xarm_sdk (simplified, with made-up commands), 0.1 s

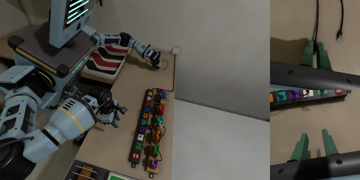R 470 -226 170, 31 3 -95, 10 -100 0, 31. L 627 528 21, 24 51 -82, 90 -44 -1, 9. Base. Camera 582 -522 767, -9 67 -73, 97 24 9
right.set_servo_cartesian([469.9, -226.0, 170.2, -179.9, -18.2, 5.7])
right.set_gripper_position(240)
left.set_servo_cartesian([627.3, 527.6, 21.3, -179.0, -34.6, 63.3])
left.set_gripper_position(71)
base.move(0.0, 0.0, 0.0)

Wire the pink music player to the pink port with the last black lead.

right.set_servo_cartesian([469.8, -226.0, 170.2, -179.9, -18.2, 5.6])
left.set_servo_cartesian([601.3, 494.1, 21.1, -179.0, -34.5, 63.3])
left.set_gripper_position(0)
